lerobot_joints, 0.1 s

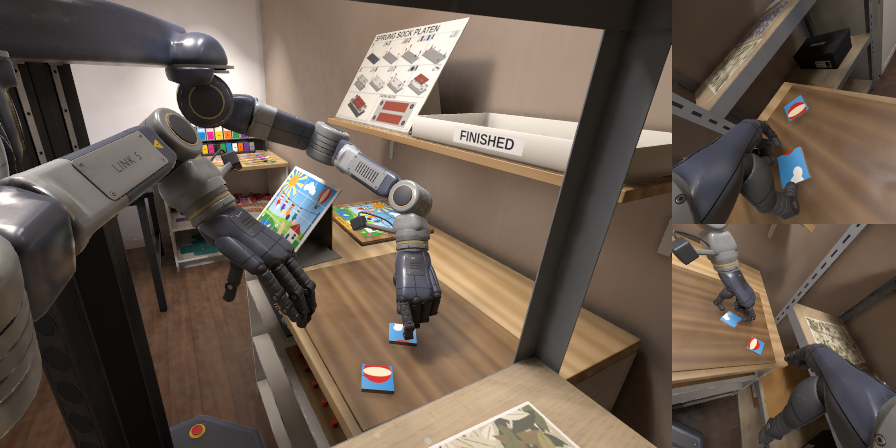R joints 32 77 -96 136 40 -103 98, 343 -81 174, 0 0 -100, 100 0 0, 96, tips 15 -12 123, 21 106 124, 4 106 125, -13 107 122, -28 104 102. L joints 39 68 -98 72 100 -50 -53, 524 99 35, 0 1 -100, -24 97 1, 36, tips 15 -12 112, 15 -82 113, 6 -44 74, -10 -39 64, -22 -39 58. Torso joints 625. Base. Camera 535 -444 458, -23 89 -39, 97 26 1
{"right_j1.pos": 31.7, "right_j2.pos": 77.0, "right_j3.pos": -95.7, "right_j4.pos": 135.8, "right_j5.pos": 40.1, "right_j6.pos": -102.7, "right_j7.pos": 98.1, "right_grip.pos": 100, "right_thumb_x.pos": 15.0, "right_thumb_y.pos": -12.0, "right_thumb_z.pos": 123.1, "right_index_x.pos": 21.1, "right_index_y.pos": 105.7, "right_index_z.pos": 124.2, "right_middle_x.pos": 3.9, "right_middle_y.pos": 106.3, "right_middle_z.pos": 125.3, "right_ring_x.pos": -12.5, "right_ring_y.pos": 106.7, "right_ring_z.pos": 121.6, "right_little_x.pos": -28.1, "right_little_y.pos": 104.4, "right_little_z.pos": 102.2, "left_j1.pos": 39.0, "left_j2.pos": 68.4, "left_j3.pos": -97.7, "left_j4.pos": 72.1, "left_j5.pos": 100.4, "left_j6.pos": -50.3, "left_j7.pos": -52.8, "left_grip.pos": 37, "left_thumb_x.pos": 15.0, "left_thumb_y.pos": -12.0, "left_thumb_z.pos": 112.0, "left_index_x.pos": 15.1, "left_index_y.pos": -82.3, "left_index_z.pos": 112.8, "left_middle_x.pos": 6.5, "left_middle_y.pos": -43.5, "left_middle_z.pos": 73.7, "left_ring_x.pos": -9.6, "left_ring_y.pos": -39.0, "left_ring_z.pos": 63.9, "left_little_x.pos": -21.5, "left_little_y.pos": -39.4, "left_little_z.pos": 58.2, "t1.pos": 624.9, "forward.pos": 0.0, "left.pos": 0.0, "turn_left.pos": 0.0}

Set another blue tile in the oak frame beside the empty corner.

{"right_j1.pos": 31.6, "right_j2.pos": 77.2, "right_j3.pos": -95.2, "right_j4.pos": 135.8, "right_j5.pos": 40.6, "right_j6.pos": -103.0, "right_j7.pos": 98.0, "right_grip.pos": 100, "right_thumb_x.pos": 14.9, "right_thumb_y.pos": -12.0, "right_thumb_z.pos": 123.1, "right_index_x.pos": 21.1, "right_index_y.pos": 105.6, "right_index_z.pos": 124.2, "right_middle_x.pos": 3.9, "right_middle_y.pos": 106.3, "right_middle_z.pos": 125.3, "right_ring_x.pos": -12.6, "right_ring_y.pos": 106.7, "right_ring_z.pos": 121.6, "right_little_x.pos": -28.1, "right_little_y.pos": 104.3, "right_little_z.pos": 102.2, "left_j1.pos": 41.6, "left_j2.pos": 70.8, "left_j3.pos": -102.4, "left_j4.pos": 78.7, "left_j5.pos": 93.0, "left_j6.pos": -41.4, "left_j7.pos": -33.6, "left_grip.pos": 38, "left_thumb_x.pos": 14.9, "left_thumb_y.pos": -12.2, "left_thumb_z.pos": 111.9, "left_index_x.pos": 15.2, "left_index_y.pos": -82.2, "left_index_z.pos": 112.9, "left_middle_x.pos": 6.5, "left_middle_y.pos": -43.5, "left_middle_z.pos": 73.9, "left_ring_x.pos": -9.6, "left_ring_y.pos": -39.3, "left_ring_z.pos": 64.7, "left_little_x.pos": -21.3, "left_little_y.pos": -39.3, "left_little_z.pos": 58.9, "t1.pos": 622.9, "forward.pos": 0.0, "left.pos": -0.2, "turn_left.pos": 0.0}
